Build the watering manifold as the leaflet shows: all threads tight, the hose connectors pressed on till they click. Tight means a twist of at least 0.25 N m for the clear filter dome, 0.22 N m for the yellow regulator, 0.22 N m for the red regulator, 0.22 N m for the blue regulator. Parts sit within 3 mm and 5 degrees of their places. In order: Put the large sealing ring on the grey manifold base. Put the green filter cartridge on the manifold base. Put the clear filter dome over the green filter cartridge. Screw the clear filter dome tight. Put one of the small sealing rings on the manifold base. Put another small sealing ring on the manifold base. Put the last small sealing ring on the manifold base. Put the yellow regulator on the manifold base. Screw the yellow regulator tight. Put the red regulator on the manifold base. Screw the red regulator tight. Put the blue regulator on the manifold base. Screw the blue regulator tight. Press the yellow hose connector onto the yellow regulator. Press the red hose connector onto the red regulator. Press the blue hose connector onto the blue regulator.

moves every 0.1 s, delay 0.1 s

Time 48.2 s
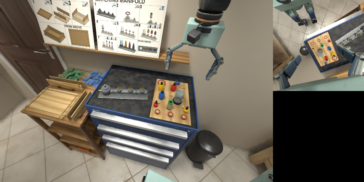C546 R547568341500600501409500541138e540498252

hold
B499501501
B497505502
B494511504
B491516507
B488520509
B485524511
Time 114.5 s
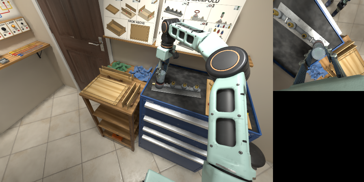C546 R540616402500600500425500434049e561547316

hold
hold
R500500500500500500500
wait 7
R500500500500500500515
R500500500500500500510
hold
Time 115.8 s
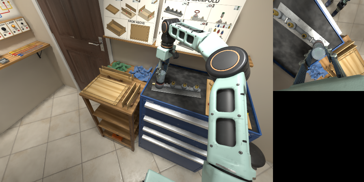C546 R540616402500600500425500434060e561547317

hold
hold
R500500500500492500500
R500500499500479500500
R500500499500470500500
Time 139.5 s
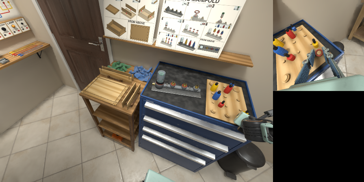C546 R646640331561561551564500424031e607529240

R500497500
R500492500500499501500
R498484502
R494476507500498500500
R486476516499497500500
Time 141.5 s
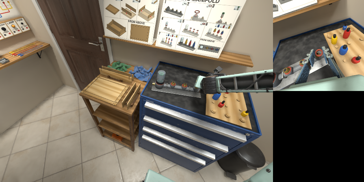C546 R599623386536561570589500454031e592523272

R497507503
hold
hold
hold
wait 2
R500502500
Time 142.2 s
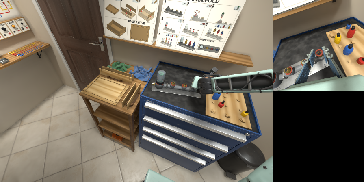C546 R598625387536561571589500455031e593524274

R500504500
R501505500
R501506500
R500506500
R500505500
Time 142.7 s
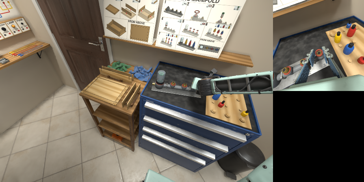C546 R598628387536561571589500455031e595526275

R500505500
R500506500
R500506500
R500505500
R500504500
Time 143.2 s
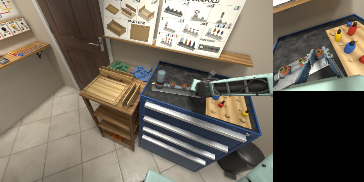C546 R598630387536561571589500455031e596529276

hold
hold
R500502500499499501515
hold
hold
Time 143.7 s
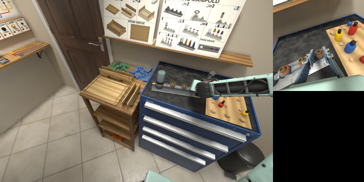C546 R598631387535562571589500455044e597529276

hold
R500498500
R502494500
R506488501500499500500e499494492
R517482503501498500500
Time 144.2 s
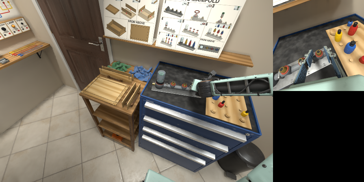C546 R600628387535562571590500456046e596527274

R529481505501496499503
R540485506502494499500
R546489508503493499500
R548493508503493500500
R546496508502493499500
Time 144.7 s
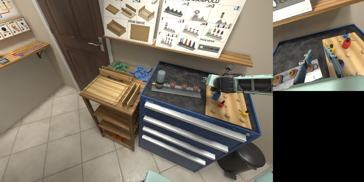C546 R621621390528559576594501465049e601528266

R537499506502494499500
R526503504502496500500e519519492
R516506502e517519493
R506508501e512515496
R501505501e507509498
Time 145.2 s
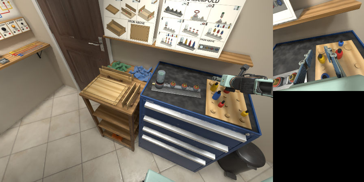C546 R634623392523557579596501472049e609536263

Re503503500
hold
hold
hold
R500501500
R499505500501500499500
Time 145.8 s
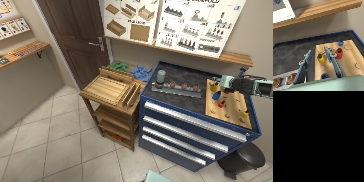C546 R634623392523557579596501471049e610537263

R499510499
R500516499501500499500
R499520499
R499522500e516527497
R500522500
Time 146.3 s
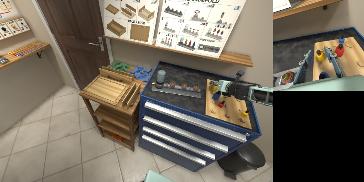C546 R633633391524556580596499471049e617548261

R501518500
R499512500
R499506500
hold
hold
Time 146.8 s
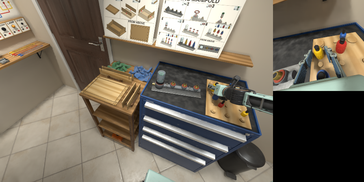C546 R634638391524555580596499471050e620554261

hold
hold
R500500500500500500472
hold
hold
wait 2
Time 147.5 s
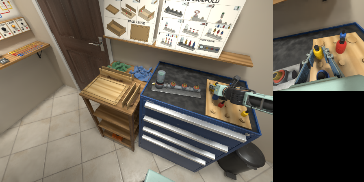C546 R634638391524555580596499471032e620554261

hold
R500497500
R500492500500500501500
R497483500
R492473502
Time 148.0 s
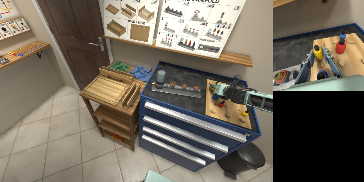C546 R633633392524556580596500471032e618550260

R481469505500499500500
R468472508499498500500
R458478511500497500500
R453484512500497500500
R451488510500497500500
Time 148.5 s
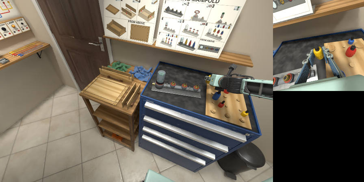C546 R615621396521556581597501475032e609537265

R450490508500497500500
R449492505500496500500
R450495501500496500500e491495510
R449497498500497500500e492497509
R450498496500497500500e491497510
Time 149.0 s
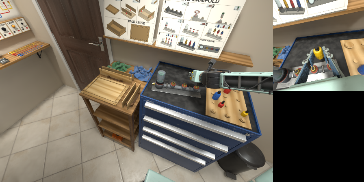C546 R587617399516556582598500481032e602532272

R451500494500497500500e491497511
R455501494500497500500e491498512
R462503495e493500512
R471505496500498500500e495502511
R482507497e499505509
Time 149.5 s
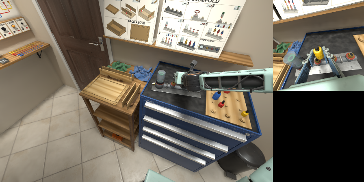C546 R564618396512555582599500485032e598532278

R490509499
R496508500
R499504500
hold
hold
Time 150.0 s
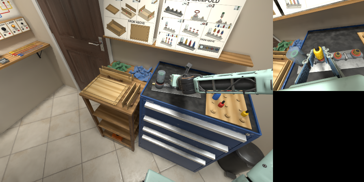C546 R562621396512555582599500485032e599534280

R500500500
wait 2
R500501500
R500503501
R500505501
R500506501499500500500
R500505500
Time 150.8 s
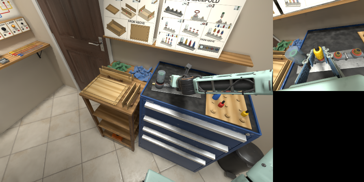C546 R562623396512556582599500485032e599535282

R500505500
R500506500
R500506500
R500500500
hold
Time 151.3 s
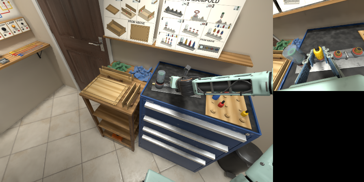C546 R562625396512556582599500485032e600536282

hold
hold
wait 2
R500500500500500500515
hold
hold
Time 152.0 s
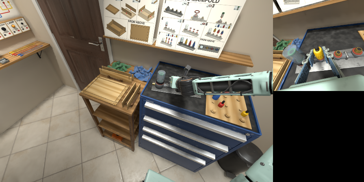C546 R562625396512556582599500485043e600536282

hold
hold
R500500500499501501500
R500500501497503501500
R500501501494506501500
R501501501491510501500
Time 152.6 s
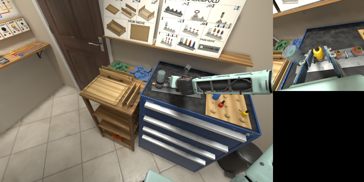C546 R562625397514559580598501482047e596534284

R501500501489512502500
R500500501488513503500e478490512
R500500501487513504500
R500501500487513505500
R500501500487512506500
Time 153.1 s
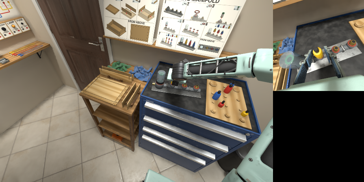C546 R562625397526577558591500458047e585529291

R500501500487512506500
R500500501487511507500e499516516
R499500501486509508500
R501500500486508509500
R500500501486507510500
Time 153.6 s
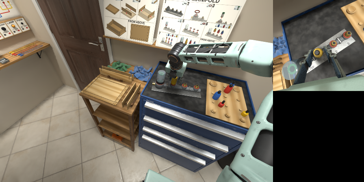C546 R562625397522592531581500442047e584537299

R500499501486506510500
R500499501486505510500
R501499501487504510500
R500499501488503510500
R500499501491502507500
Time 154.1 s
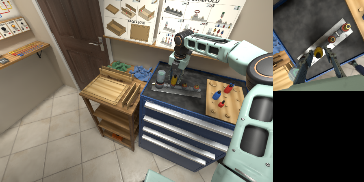C546 R562625397506600507576500435047e582549309

R500500500495501504500
R500500500498500502500
R501500500499500501500
hold
hold
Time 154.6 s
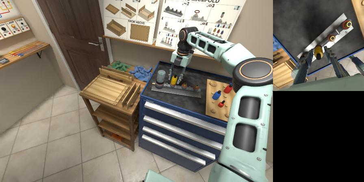C546 R562624397499600500575500434047e580552312

hold
R499500499501500499500
R499500498501501499476
R499499499500501499500
R500500500
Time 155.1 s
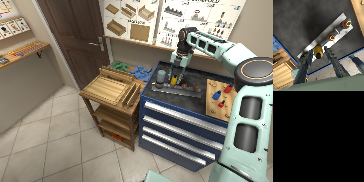C546 R562624397500600500575500433040e580551311

hold
hold
hold
hold
hold
R500502500500503500500
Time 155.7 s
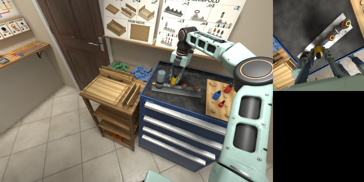C546 R562624397501600500575500433032e580551311

R500502500500523500500e501500499
R500502500500544500500
R500502500500553500500
R500502500501554500500
R500502500501555500500e497493498
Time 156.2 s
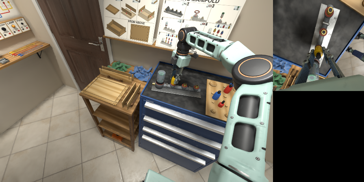C546 R562624397500600500510500400032e578549311

R500502500501555500500
R500502500501555500500
R500502499501556499500
R500502499501555499500e495492498
R500502499501552499500
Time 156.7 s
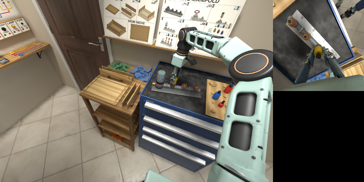C546 R562624397500600500419500441032e575545311

R500502499500539499500
R500502499500527499500
R500502499500520499500
R500502499500519499500
R500502499500519499500
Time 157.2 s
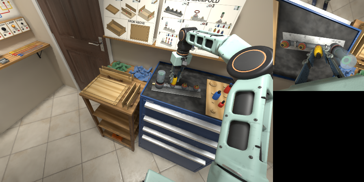C546 R562624397500600501400500494032e573543310

R500502499500521499500
R500502499500533499500e497498501
R500502499500547499500
R500502499500554499500
R501502499499556499500
